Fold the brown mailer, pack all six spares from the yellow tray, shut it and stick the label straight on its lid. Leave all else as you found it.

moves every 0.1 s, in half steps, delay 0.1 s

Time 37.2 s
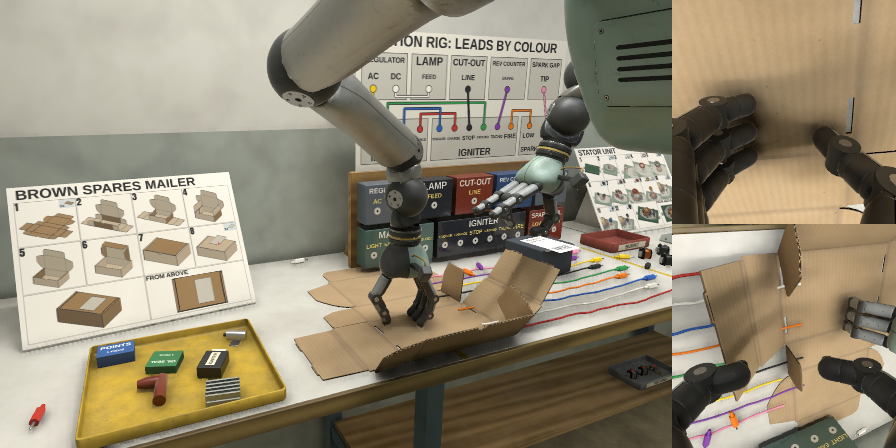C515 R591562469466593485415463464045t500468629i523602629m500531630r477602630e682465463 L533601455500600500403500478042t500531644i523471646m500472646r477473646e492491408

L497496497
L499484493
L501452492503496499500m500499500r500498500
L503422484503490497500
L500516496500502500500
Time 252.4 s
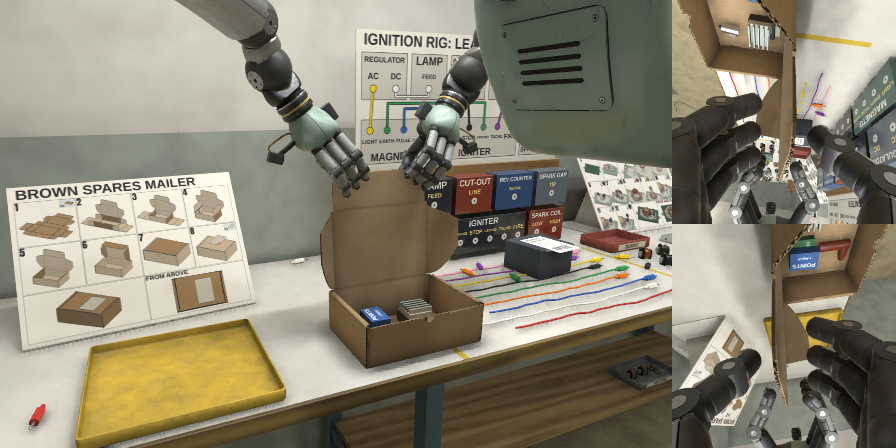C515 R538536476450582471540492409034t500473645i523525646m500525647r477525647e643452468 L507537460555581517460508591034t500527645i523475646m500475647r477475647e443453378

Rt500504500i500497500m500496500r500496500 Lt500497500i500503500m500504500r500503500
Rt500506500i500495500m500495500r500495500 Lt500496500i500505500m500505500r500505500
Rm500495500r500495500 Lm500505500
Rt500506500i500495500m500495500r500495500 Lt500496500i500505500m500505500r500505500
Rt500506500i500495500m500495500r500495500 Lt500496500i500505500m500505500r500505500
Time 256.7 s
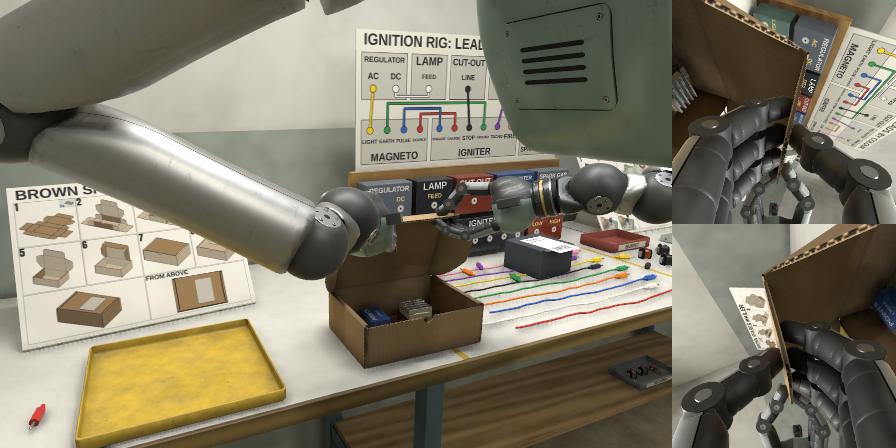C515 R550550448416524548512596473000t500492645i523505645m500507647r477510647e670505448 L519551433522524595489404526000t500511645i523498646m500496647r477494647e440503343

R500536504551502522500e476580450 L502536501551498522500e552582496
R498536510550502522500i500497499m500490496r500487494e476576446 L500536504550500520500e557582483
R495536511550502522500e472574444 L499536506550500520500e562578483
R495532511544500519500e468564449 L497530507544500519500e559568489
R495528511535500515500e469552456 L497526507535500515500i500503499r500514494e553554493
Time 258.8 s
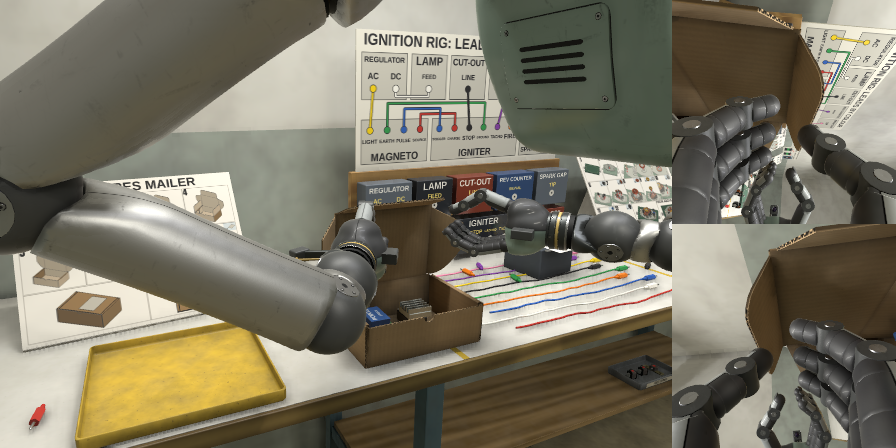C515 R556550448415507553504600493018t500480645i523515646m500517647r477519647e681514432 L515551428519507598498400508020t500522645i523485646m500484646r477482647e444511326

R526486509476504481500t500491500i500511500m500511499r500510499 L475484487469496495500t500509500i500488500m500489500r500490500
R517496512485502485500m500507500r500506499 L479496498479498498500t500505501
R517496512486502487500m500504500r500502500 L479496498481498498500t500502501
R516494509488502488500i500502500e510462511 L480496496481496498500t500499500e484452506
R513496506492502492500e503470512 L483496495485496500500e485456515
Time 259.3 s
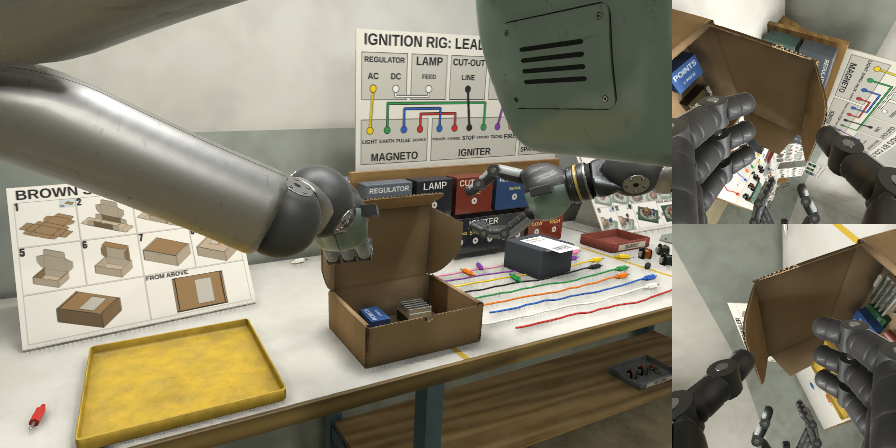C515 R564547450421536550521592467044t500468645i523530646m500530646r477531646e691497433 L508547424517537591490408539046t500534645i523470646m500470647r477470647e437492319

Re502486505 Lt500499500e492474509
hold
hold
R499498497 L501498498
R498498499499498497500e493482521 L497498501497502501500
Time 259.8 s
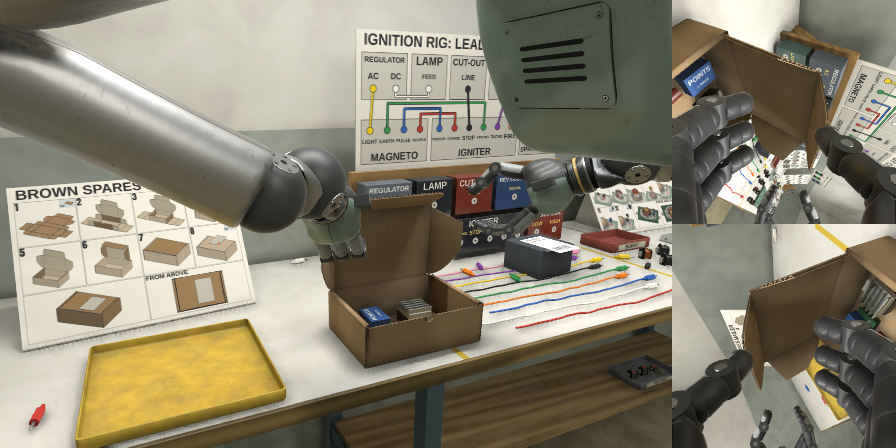C515 R566546451423541549524590463045t500467645i523531646m500531646r477531647e691493435 L505547423516543589489411545046t500533645i523469646m500470647r477469647e435487321

R498498504498496495500e485462539 L493498501495504502500
R504498511499496493500e487448540 L490498502494504504500
R510498511499496493500e494452524 L490498502494504504500
R509498508499496493500e502462510 L491496500494506504500
R507498505497496492500e506472501 L491496500494506504500
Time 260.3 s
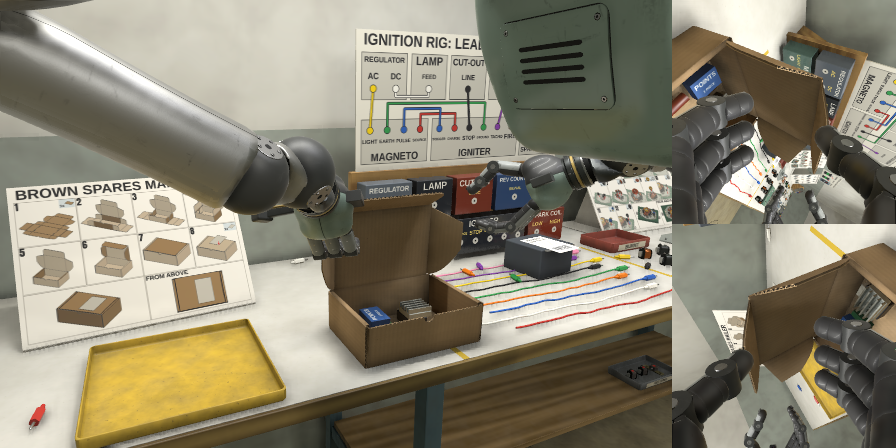C515 R567546453424545546530588463045t500467645i523531646m500531646r477531647e689484442 L503547424518547586493413549046t500533645i523469646m500470647r477469647e434483319

R506498507497496492500e508476497 L491498500495504502500
R506498507499496493500e511476496 L493498501495504502500
R506498507499496493500e509482493 L490498502494504504500
R506498507497496492500e509480493 L490498502492504503500
R508496517495490487500 L482496505487508505500
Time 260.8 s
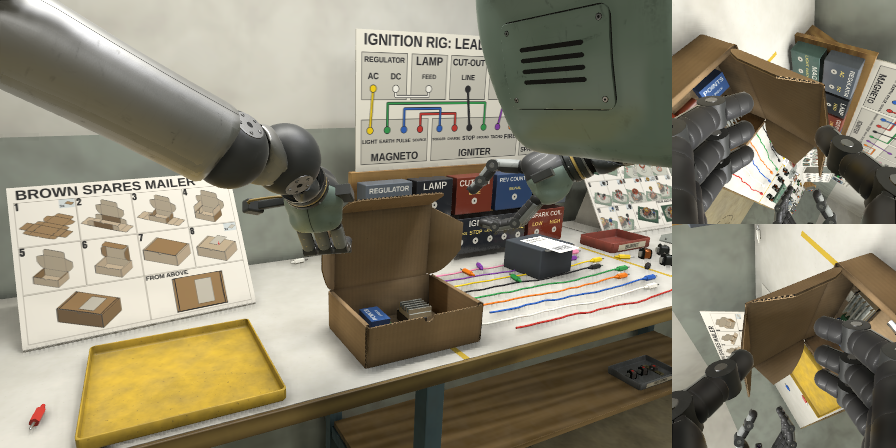C515 R568546456425551542537585463046t500467645i523531646m500531646r477531647e691478441 L501547425520553583498416554046t500533645i523469646m500470647r477469647e434478317

R513496530494486480500 L469494511480514511500
R519498537492484473500 L461496514475518513500
R521498542491482470500 L459496515472518514500
R516502548488476462500 L457500525464522517500
R506508561485470450500 L455508539456530522500
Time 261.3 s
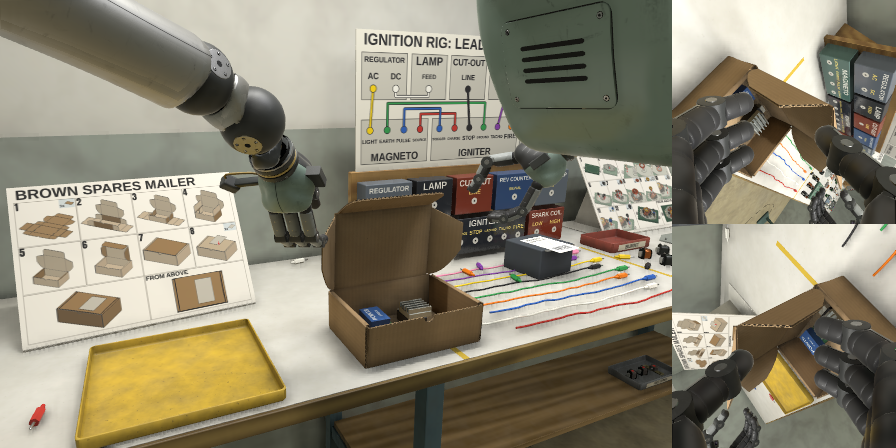C515 R572546465433569528559572464046t500467645i523531646m500531646r477531647e693469440 L492547428524570567515429569046t500533645i523469646m500470647r477469647e433472318

R492514573483466443500 L457514558448534525500
R471522572482466440500e341452610 L473522571445534526500
R452526560483468443500e320474598 L493526576447534527500
R438530538484470447500e303486578 L516530573454532526500e568472706
R429530517486474457500e305490553 L538528564463526521500
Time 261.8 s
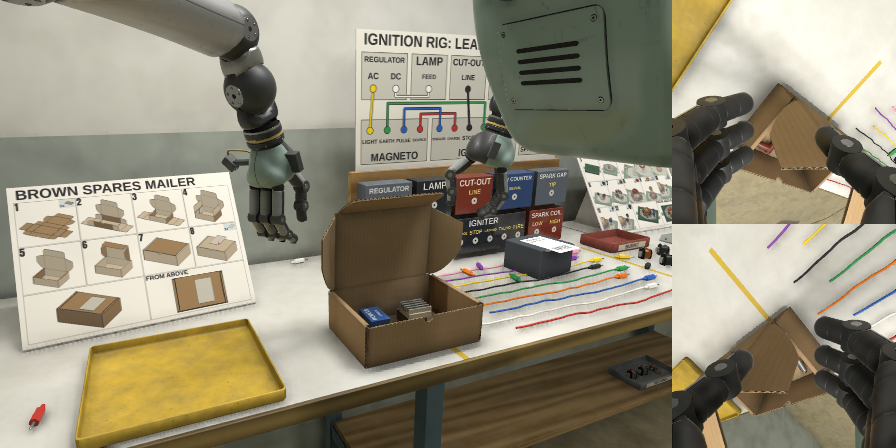C515 R566552482472596501594528480046t500467645i523531646m500531646r477531647e660457464 L483553445519596520550473582046t500533645i523469646m500469647r477469647e435467361

R430524485493484475500 L559522539479516513500
R439516460 L572516514493506506500
R452506451 L570508500
R461504450 L565504496
R467504455 L555504493
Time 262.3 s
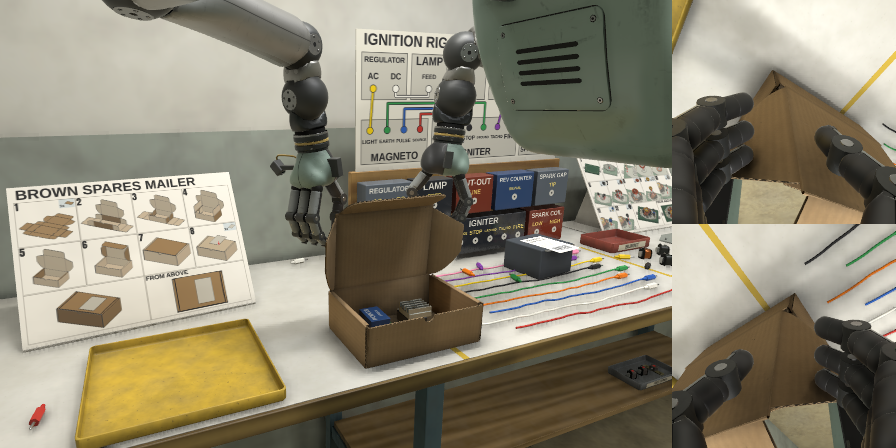C515 R550557476488599494599512488046t500467645i523531646m500531646r477532647e628457471 L498558452512599505559488580046t500533645i523469646m500469647r477468647e449466389

R475504457502500501500 L549504488502500501500
R493508456509500504500 L537508475507498503500
R512512453515502506500r500497499 L526514459515498505500r500503499
R521518452518504510500 L521518452519498506500r500504499
R519522456518504510500r500496499 L517522455518496508500r500504499
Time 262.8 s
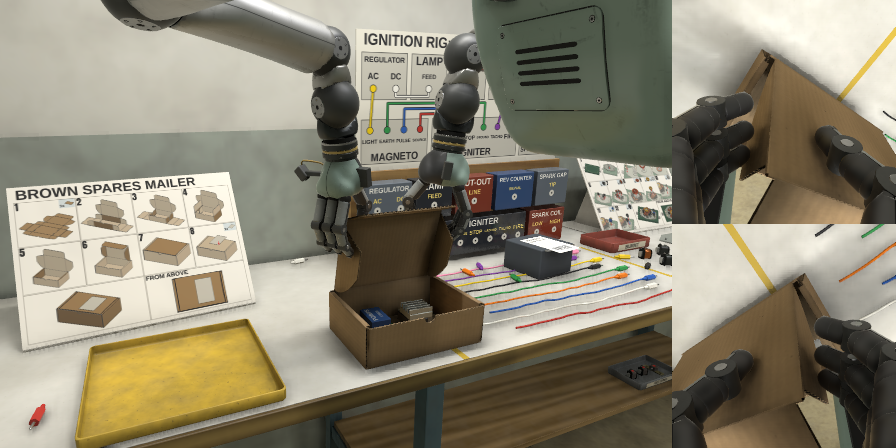C515 R548560465485599502598515488046t500467645i523531646m500531646r477533647e626459471 L508561446509599513559484579046t500533645i523469646m500469647r477467647e450468390

R518528460517502507500 L518528460517496507500r500504499
R517532466517502507500r500496500 L515534465517496507500r500504500
R516534468518504508500e493520501 L513536466517496507500r500504500
R515534470518504508500r500495500e489524504 L512536468517498507500t500499500r500505500
R512532472515502506500 L508534471517498507500
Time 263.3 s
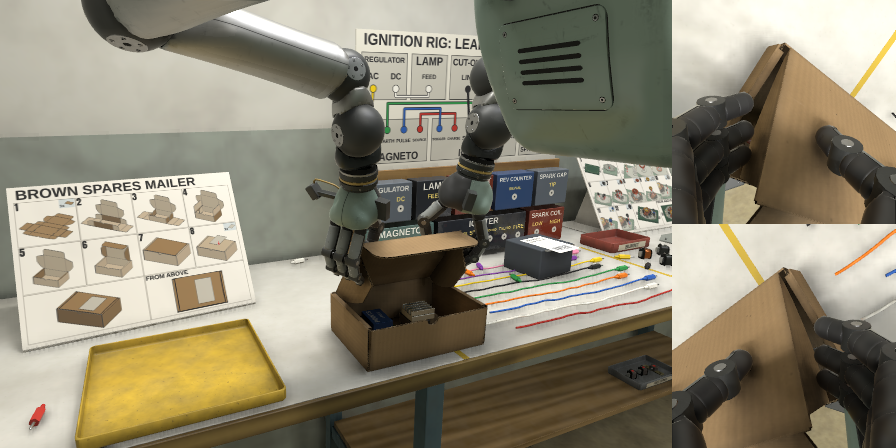C515 R552568456477596519596525489046t500467645i523531646m500531646r477532647e628464471 L512569436502596529558475578046t500534645i523469646m500469647r477468647e448475387

R510528478511502505500 L506530476513498506500
R506516487t500501500r500495499 L504516486
R502504496502500501500
Rr500495499 Lt500497500
Rt500502500
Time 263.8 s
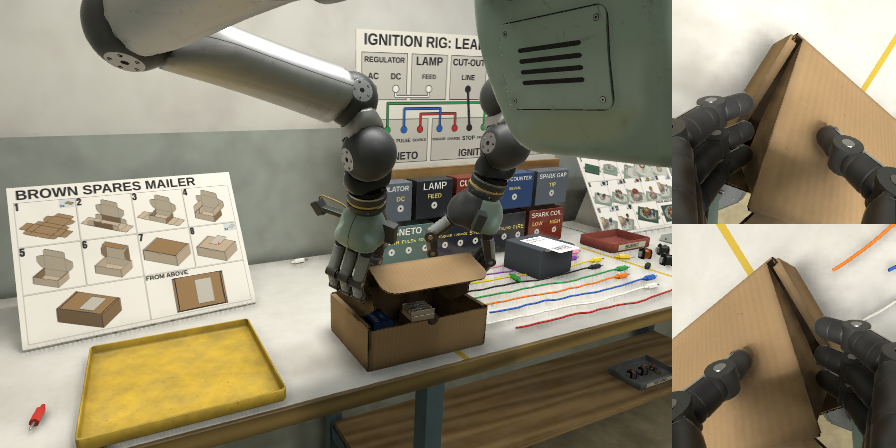C515 R554573452474593526595529490046t500466645i523531646m500531646r477532647e626469471 L513573433499593536558471576047t500534645i523469646m500469647r477469647e448480385

R501498498498500499500t500499501i500503500m500503500r500498499 Lt500499499i500498500m500497500r500502499
R503494497492496494500t500495500i500506500m500506500r500502499 L496496494490504498500t500504499i500494500m500494500r500498499
R508490497482494490500t500490500i500510500m500510500r500507499 L491492492481506494500t500508499i500491500m500490500r500493499
R513492501472494488500t500486500i500511500m500511500r500512500 L486492492472506490500t500513500i500489500m500489500r500488499
R517494505465496485500t500484500i500512500m500512500r500516500 L484492491463506484500t500516500i500488500m500488500r500484499
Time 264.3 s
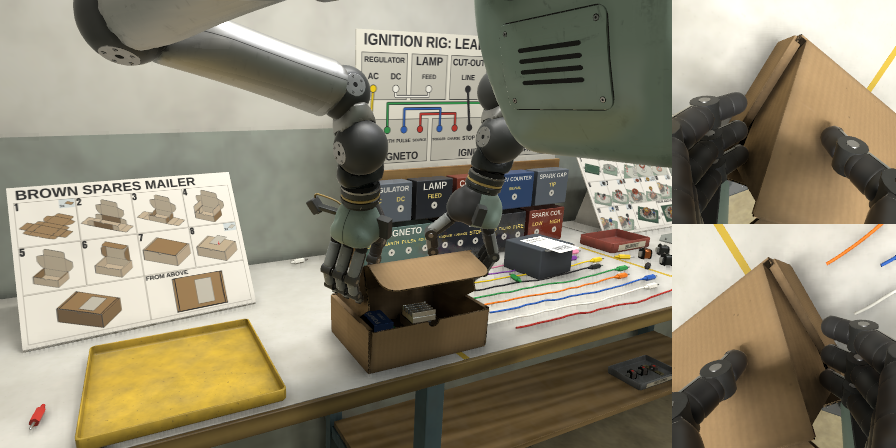C515 R555572452478596516597523491059t500461645i523537647m500537646r477536646e628468471 L512573432503596527560477577058t500539644i523463646m500463647r477464646e447478384

R519492506458498482500t500487500i500512500m500512500r500515500 L484492491458502482500t500519499i500488500m500488500r500485500
R518490504454502480500t500489499i500512500m500512500r500512500 L486492492454498480500i500488500m500488500r500488501
R515488500455510478500t500494500i500508500m500508500 L493488491453490482500t500507500
R512486497456520476500t500496500r500503500 L496486489453480484500t500501501e526476540
R508484491459530474500t500498500 L503484488455472489500e532460547
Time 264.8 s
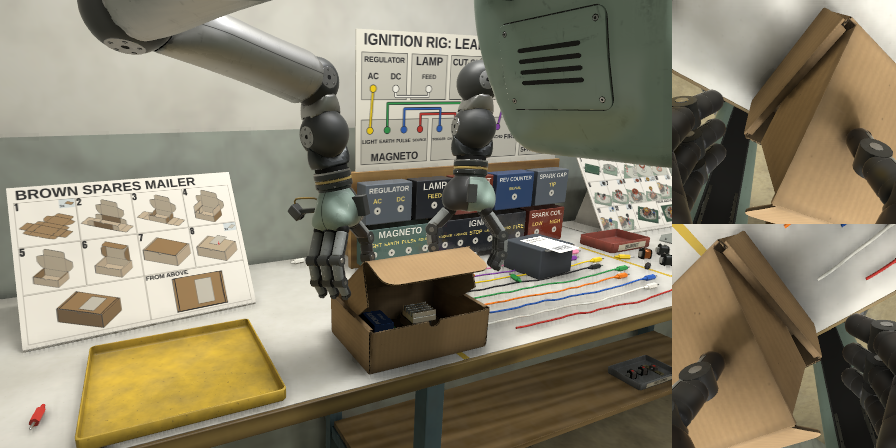C515 R560569452495597478598500482091t500444645i523553647m500553647r477554647e630466471 L509571429520597488554499584093t500557644i523447647m500447647r477446647e447475386

R505484485465538470500 L507482488456464496500t500498501e536462548
R498484480477546468500t500501500 L516482487461454505500e531480540
R489482476488552468500t500501500e468504499 L524482491468446512500t500498500e523488527
R483486473498556469500e472490499 L530486491477442518500e517490521
R479492473507556473500t500501500e478494499 L533492495484442521500
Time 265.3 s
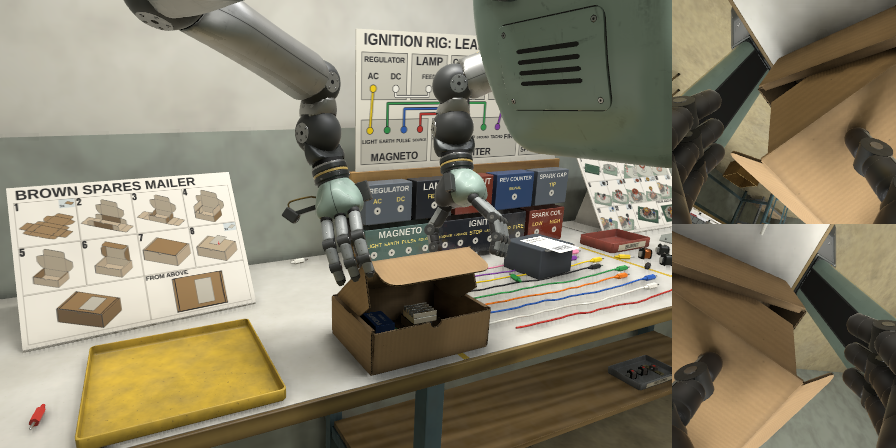C515 R559565448506589455578468447092t500443645i523554647m500554647r477554646e622468471 L512566426529589465515531594092t500556645i523446647m500446647r477446647e454468395

R478498475515554480500t500501500e496508498 L534498497494446524500
R480502476521548487500e503510499 L533502499505452524500
R486506481525536498500t500501500 L528506497515464520500
R492508483525522507500 L518508495520478513500
R496506489515510505500 L509506495515490506500
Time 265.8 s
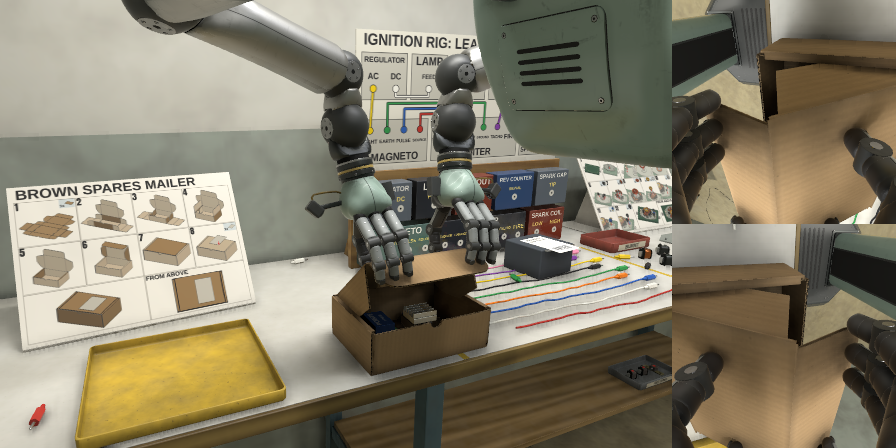C515 R553566443499595470545473415092t500444645i523554647m500554647r477554646e622468471 L520567426523595480469527591092t500555645i523446647m500446647r477446647e454469395

hold
Lt500501500
hold
hold
R502500496502500501500t500501501r500499500 L503500499504500502500t500499500
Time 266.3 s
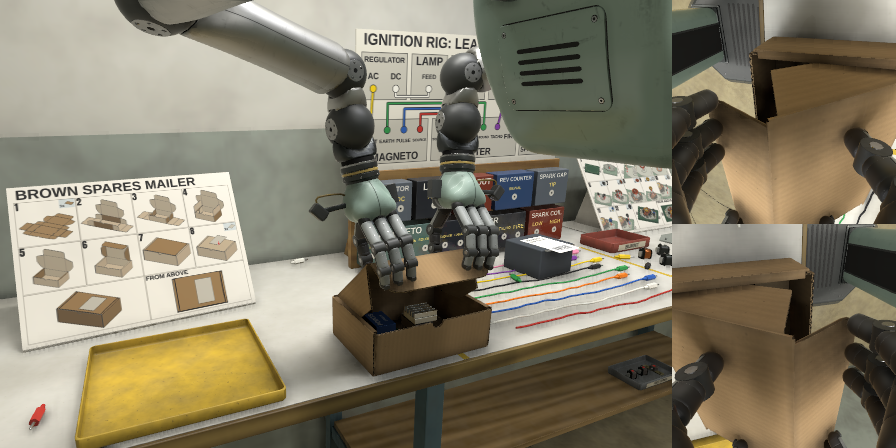C515 R553566442497596474543477413092t500444645i523554647m500554647r477554646e623469471 L520567426522596484466523591092t500556645i523444646m500446647r477446647e453469394

R499504497511504505500t500504500i500496500m500496500r500496500 L502504501511496505500t500496500i500501500m500503500r500503500
R498510499520506509500t500508500i500493500m500493500r500492500 L503510503520492509500t500493500m500507500r500507500
R497512501524506510500t500510500i500490500m500490500r500490500 L503512503524494510500t500490500m500510500r500510500
R497510503526504511500t500500501i500489500m500489500r500489500 L500512504526496511500t500490500m500499500r500511500
R496508505524504510500t500496500i500501500m500488500r500488500 L499510506524496510500r500511500
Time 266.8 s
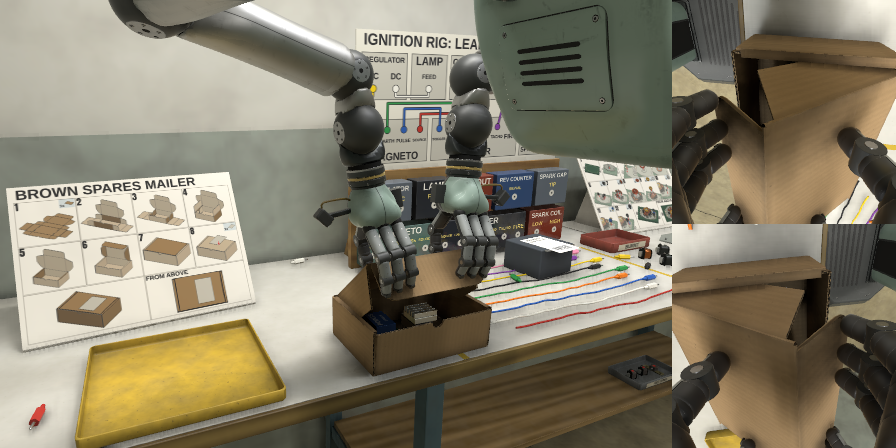C515 R552569443490599489540493409078t500450645i523548647m500546647r477546646e624470471 L520570427515599499462507592080t500549645i523445646m500451647r477453647e452470393

R496508505520504509500m500488500r500488500 L500508504522496510500t500495500r500499500
R498506504517502507500t500499500i500499500m500500501r500501500 L500506504517496507500t500496500
R499502502511500505500t500507500i500494500m500501500r500501500 L499504502511498505500t500502500i500504501m500504500r500502500
R500500500506502502500
Rt500509500i500494500m500497499r500497500 L501500498502500501500t500502500i500505500m500505500r500507499
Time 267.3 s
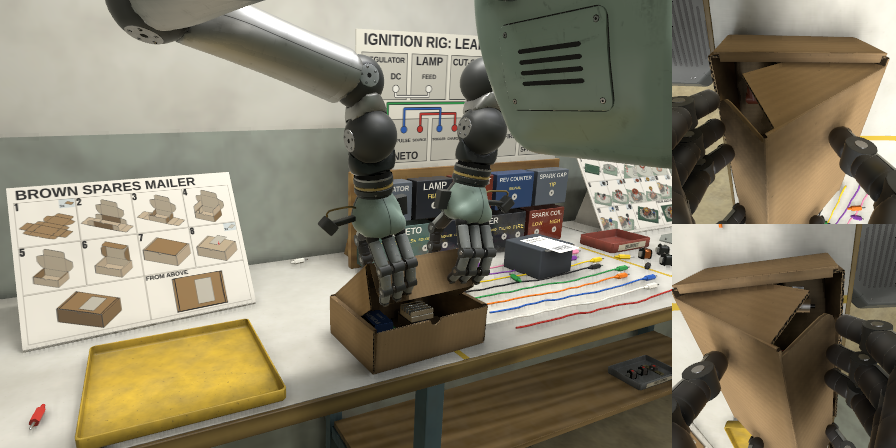C515 R551570444484599503538510408073t500449645i523544647m500540647r477539646e624471471 L520571429509599514460490591078t500544645i523447647m500449647r477454647e452472392

R501500498i500495500 Lt500499500i500504500m500504500r500506500
Rt500506500i500496500m500496500r500496500 Lr500506500
Ri500496500m500496500r500496500 Lt500498500i500503500m500503500
Rt500506500m500496500 Lt500497500i500503500r500505500
Rr500496500 Lt500496500i500504500m500503500r500506500
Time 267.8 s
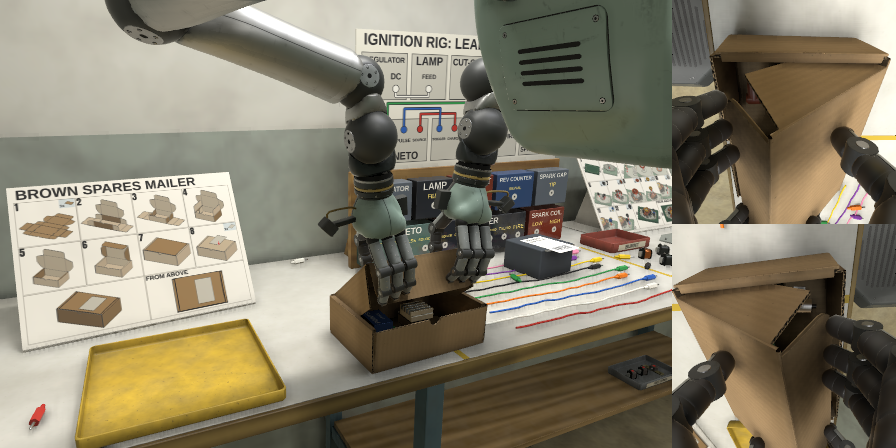C515 R551570444484599504538510408066t500453645i523538647m500537647r477536647e624471471 L520571429509599515460490591074t500545645i523451647m500454647r477458647e451472392

Rt500507500i500497500 Lt500496500i500504500m500503500r500506500
Lt500496500m500503500r500506500
Rm500498500 L501498498t500495500i500503500m500503500r500506500
Rm500497500 Li500503500m500503500r500506500
Rt500507500i500498500r500497500 Lt500495500m500503500
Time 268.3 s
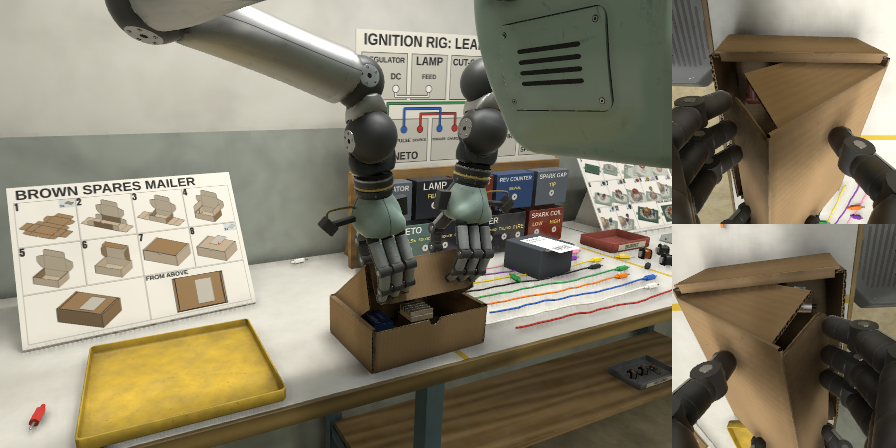C515 R551570444484599504538510408063t500454645i523536647m500535646r477534647e624471471 L520571429509599515460490591068t500543645i523454647m500457647r477461647e451472392

Li500503500m500503500r500506500
Rm500498500 Lt500495499i500503500m500503500r500507499
Rr500498499 Li500503500
Rt500507499i500498499m500497499r500497499 Lt500495500i500503500m500503500r500507499
L501500498t500495500i500503500
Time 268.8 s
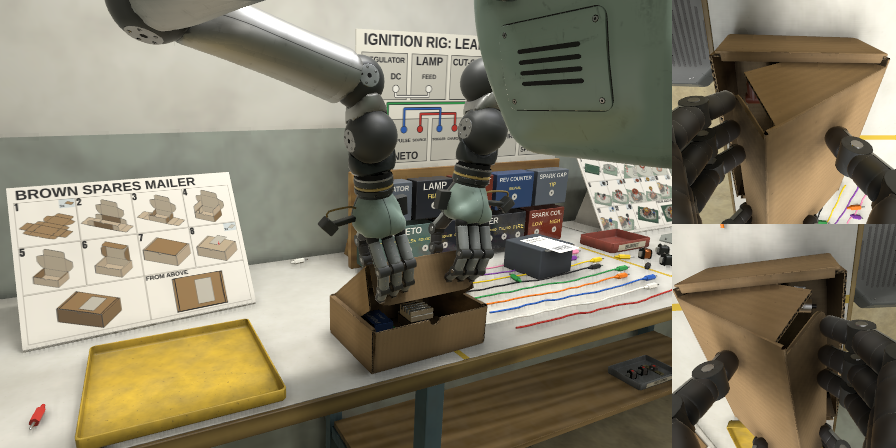C515 R551570444484599504538510408059t500456645i523534647m500533647r477532647e624471471 L520571429509599515460490591063t500541645i523457647m500459647r477463647e451472392

Rm500497500 Li500503500m500503500
Rt500506500i500498500r500497500 Lt500495500i500503500r500507500
Rt500506500m500497500 L500500500m500503500
Ri500498500r500497500 Lt500495499r500507499
Rt500506500 L501500498i500503500r500507499
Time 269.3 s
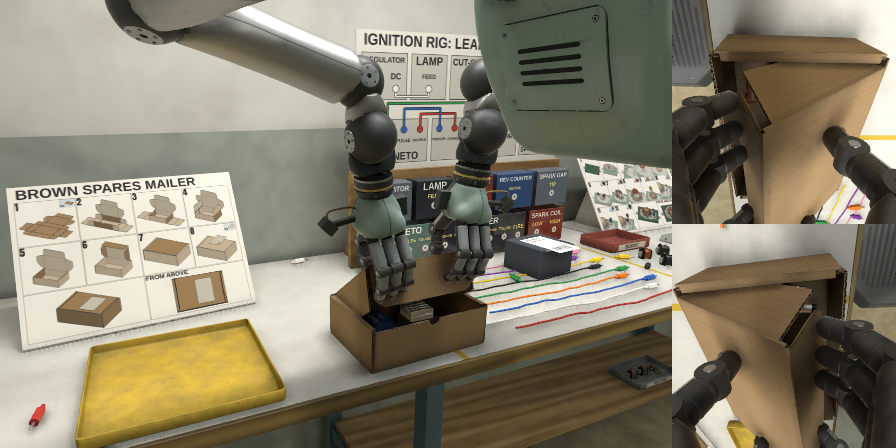C515 R551570444484599504538510408055t500458645i523532646m500531646r477530646e624471471 L520571429509599515460490591059t500539645i523459647m500462647r477465647e451472392

hold
Rt500507500i500499500m500498500r500498500 Lt500495500m500503500r500507499
R502506494506500502500i500498500 L502504494506500502500
R505516489515500506500m500498500r500497500 L504514491515500506500
R506524485522500510500 L506524485522500510500t500495499i500503499r500507499e508518506
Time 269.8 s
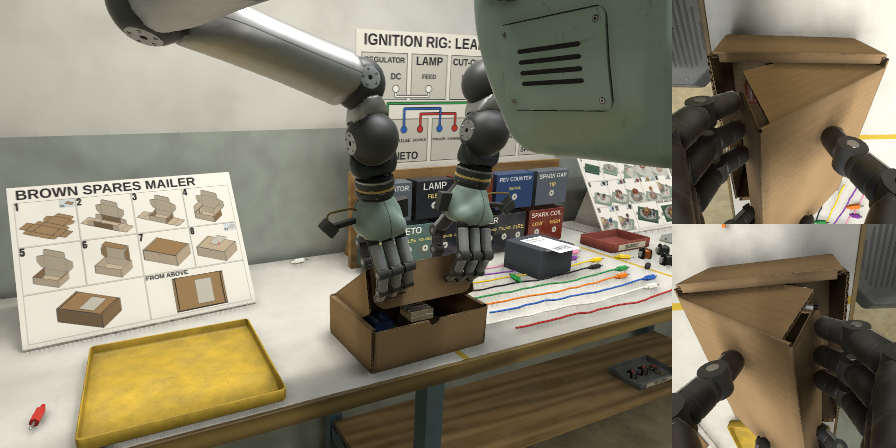C515 R551571444482598507538514408051t500460645i523530646m500530646r477529646e624471471 L520572429507598518460486591056t500537645i523461647m500463647r477466647e451473392

R507528483526500511500m500498500 L507528483526498511500
R506526485526500511500t500506499i500498500m500497500r500496500 L506526485526498511500m500503499r500507499
R506526487524500510500m500496500 L506526487524500510500
R504520491518500510500t500506499e483522493 L504520491518500508500
R502508494i500498500r500496499e493506497 Lt500494500i500501500r500506499
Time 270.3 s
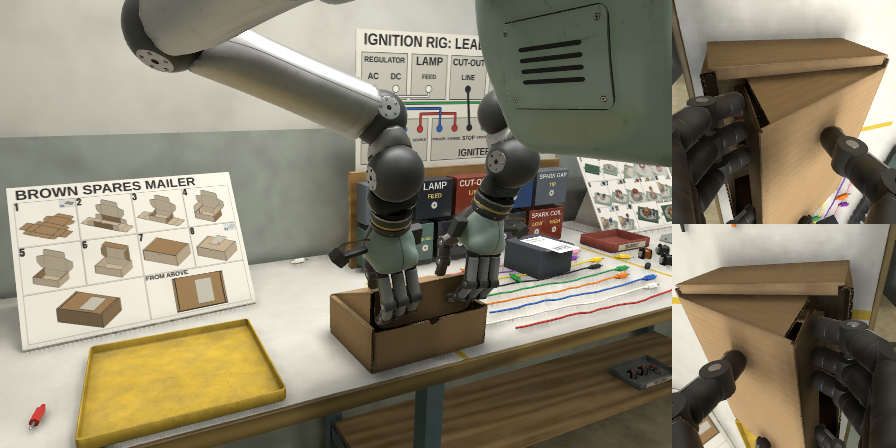C515 R553578441473592528536537414048t500462645i523528646m500528647r477528647e619479470 L521579426498592539462463585053t500537644i523463646m500466646r477468647e454480394

Rt500506499e499500497
Rm500497499r500496499
hold
R501498498493500497500t500502500m500499500r500498500 L502498496491498496500t500498500r500503500
R500496496477502488500t500499500i500501500m500501500r500501500 L502496494476494490500t500501500m500499500r500499500
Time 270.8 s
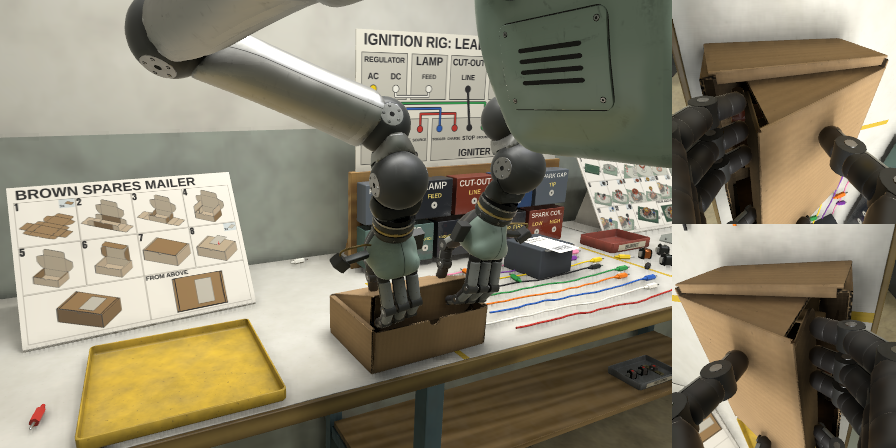C515 R553579441472591529535538415045t500464644i523527646m500526646r477526646e618479470 L521580426497591541462461584052t500536645i523464646m500466646r477469647e455482394

R501496494466500483500 L503496493465494485500i500499500
R503500493463498484500t500499500i500502500m500501500r500501500 L505502489464500482500t500501500i500498500r500499500
R506504492465496485500t500499500m500501500r500501500 L505506489466504483500m500499500
R507506490469496486500t500499500i500502500m500501500 L505506489469504486500t500500499i500498500m500498500r500499500
R504506491471496487500t500495500i500505500m500505500r500505500 L502506490471504487500t500501500i500497500m500497500r500498500
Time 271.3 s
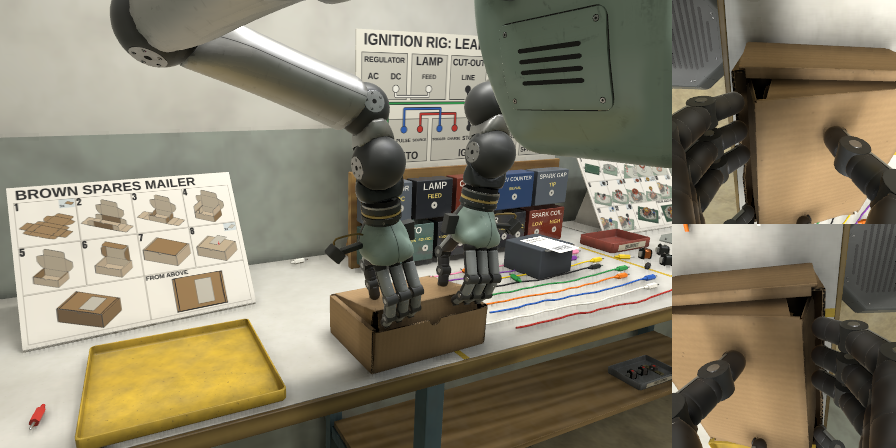C515 R554579439485599501540507409049t500461644i523529646m500528647r477528647e622477471 L522580424510599512458493591058t500540645i523463646m500465646r477467647e452478392

R504506495472496488500t500494500i500509500m500509500r500509500 L501508494472504488500i500499500
R501506498475496491500t500494500m500509500r500509500 L500510496476504490500e506500507
R500506500483498495500t500497500 L501510498482504492500t500499500i500501500e509500510
R502504501489498495500t500500501 L501506498487502494500
Rt500502500 Lt500498500
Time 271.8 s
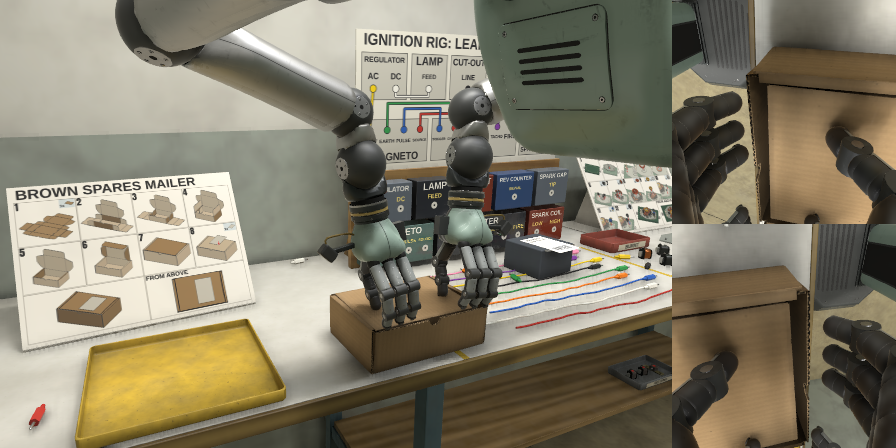C515 R554581438494598480542484411064t500456644i523537646m500537647r477537647e622478470 L522582423519598491462515591061t500541645i523461646m500462646r477465647e453478393

Rt500503500
Rt500503500
hold
R503490497500502500500t500504500i500497500m500496500r500496500 L502502496t500497500
R505468498501504498500t500507500i500493500m500493500r500493500 L502498496
R515454511503522497500t500509500i500490500m500490500r500490500 L502490496t500496500
R532454527506552496500t500511500i500488500m500489500r500489500e554474502 L502480496
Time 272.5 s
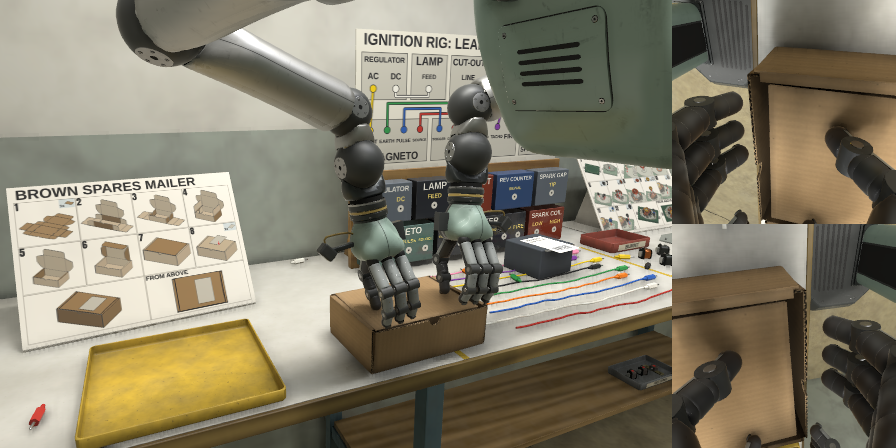C515 R555578438495598479541483410058t500459645i523536646m500535647r477535647e623476471 L523582422519598490462517591060t500540644i523462646m500462646r477465647e454478393

R547460538506574496500t500512500i500494500m500495500r500495500e571476498 L500472496502500501500t500500501r500497500
R552466542509582495500t500511500i500496500m500495500r500495500 L496468494505500504500t500501500
R550468541509582495500t500505500i500497500m500496500r500496500 L489468491506500507500
R547468542509582495500t500504500 L482472486508500508500t500501500i500500501
R546470540509582495500t500504499r500497499 L477474483509498508500
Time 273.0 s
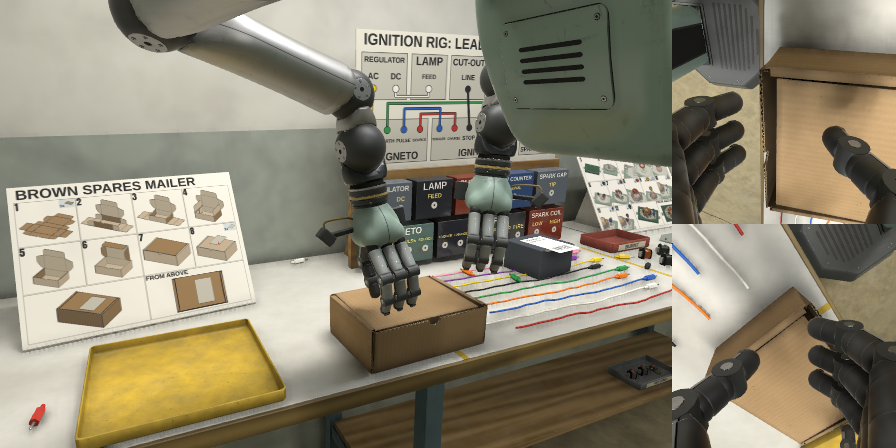C515 R566568449489599491479489403034t500473645i523525646m500525647r477525647e641470470 L521575421517598492462514591059t500539645i523462646m500462646r477463647e452474392

R545474537507584494500t500501500r500499500 L475476483511498509500
R541480531503582497500t500502500m500498500r500498500e539488491 L475476483510500511500
R536484522501582503500t500506498i500497499m500496499r500496499e538492488 L478476482510500511500
R536488518500584504500t500500501i500500501m500501500r500501500e541498487 L478476482510498511500
R534492513499584506500m500501500r500501500e539504486 L478476482511498509500
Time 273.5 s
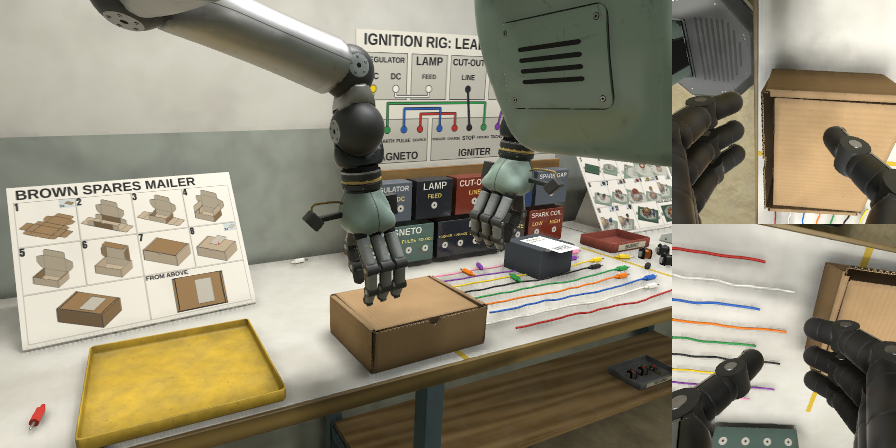C515 R577561459489599504416493446028t500476644i523523646m500522646r477522646e654468467 L514568417508600502460501592060t500539645i523462647m500462646r477462647e448468387

R530494511499584508500t500498501i500501501e537506485 L478476482511500509500
R529496508499582508500e532502488 L478478482510500511500
R528496510500582509500 L477478483510498511500
R530494511500582509500 L477478483509498510500e498474495
R528494510499580508500 L480480485508500508500e500464496
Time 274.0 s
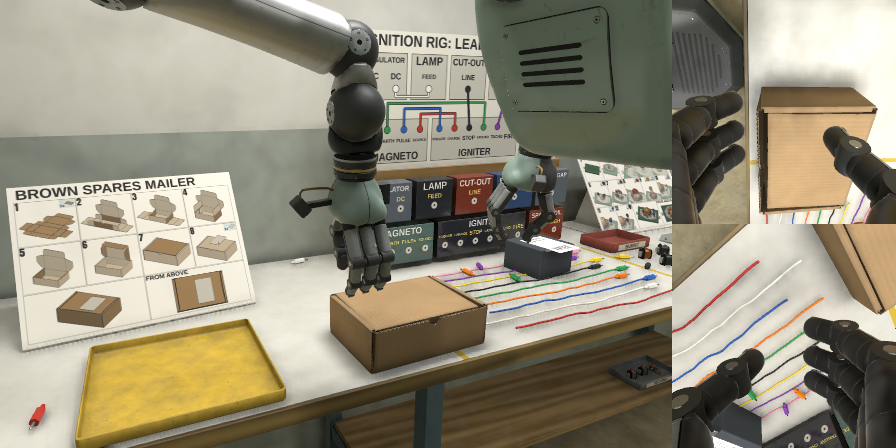C515 R586560463488598513403485521029t500476645i523523647m500522646r477522646e664468463 L508562413498599512460488591060t500539645i523462647m500462646r477462647e445464383

R529496508499582508500 L483482488508500508500e501468498
R525496507499572508500e511484494 L488486488506500507500e504478502
R521496507499556506500e506482496 L490490489505500504500e503486499
R511496505500534504500e503492499 L492494492503500503500e499494497
R504496500499514502500
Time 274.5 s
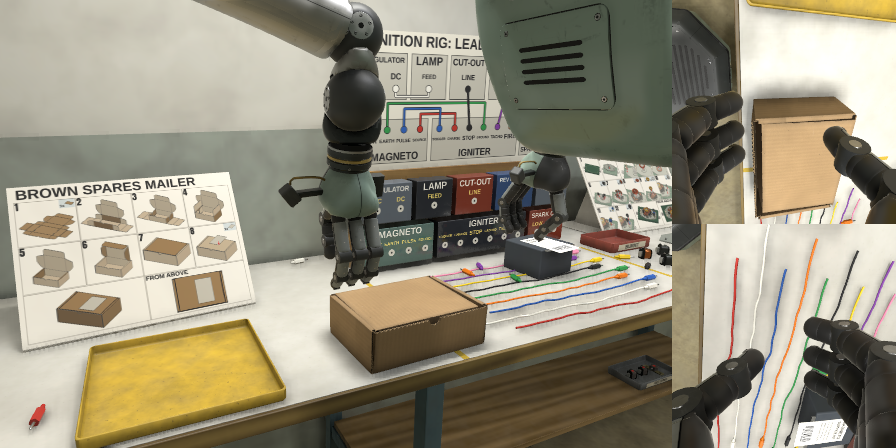C515 R593559466491598519440480577029t500476645i523523647m500522646r477522646e668466460 L504558410492598518460480590060t500539645i523462647m500462646r477462647e445457383

R501498498
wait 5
R499498497
hold
hold
R519500502504502502500
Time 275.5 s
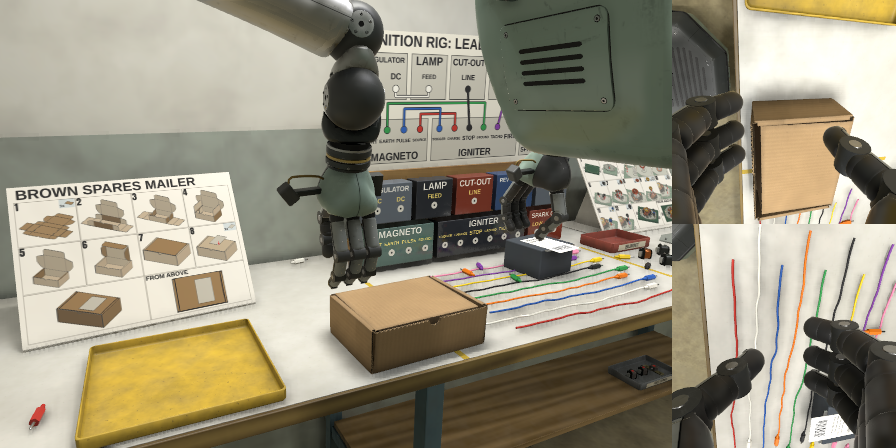C515 R593559466492598519445480581029t500476645i523523647m500522646r477522646e668466460 L503558410491598519461479590060t500539645i523462647m500462646r477462647e445456383

R543502508507506503500
R574504515512510507500
R599504523516512509500
R614506528519512512500r500501500
R620506530520512513500
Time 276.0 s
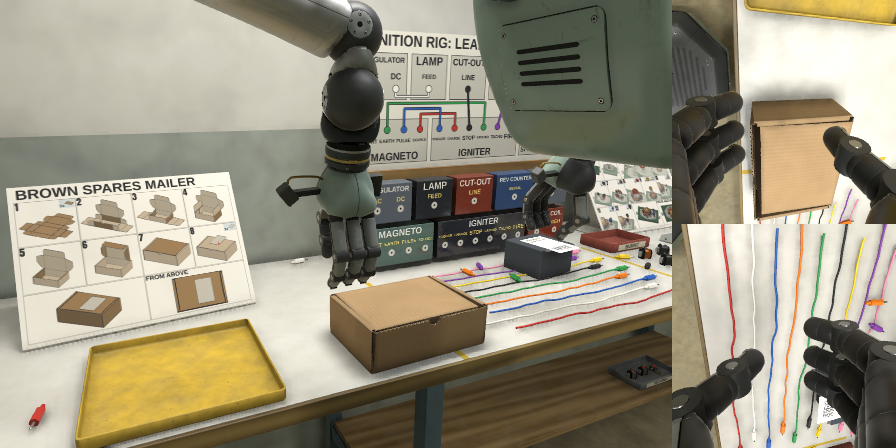C515 R608560470489596527451471582029t500476645i523523647m500522646r477522646e686468447 L503558410491598519461479590060t500539645i523462647m500462646r477462647e445456383

R619506528519514511500
R617506531519514511500
R614508534520514513500e551496358
R608512538524512515500e529500378
R576526551531504518500e515504426
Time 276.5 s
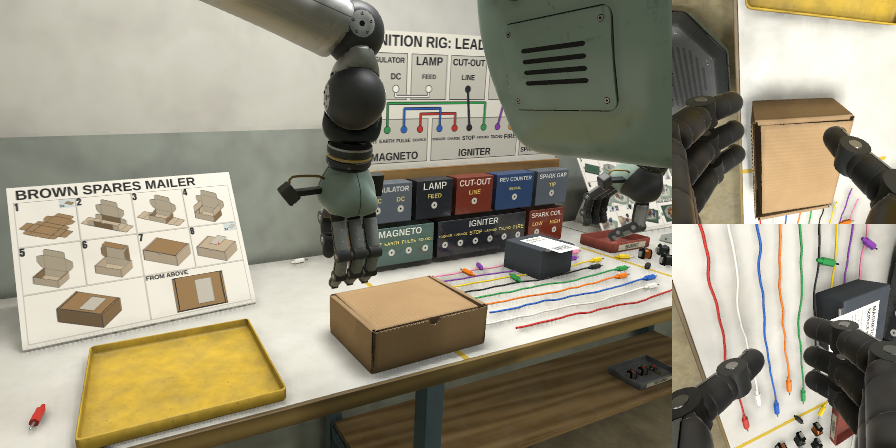C515 R640562480483588545466452581029t500476645i523523647m500523646r477523646e710468407 L503558410491598519461479590060t500539645i523462647m500462646r477462647e445456383

R544540565540496519500e501512483
R506548572543488521500
R479548569542484518500
R472538555536484513500
R474528539526488511500
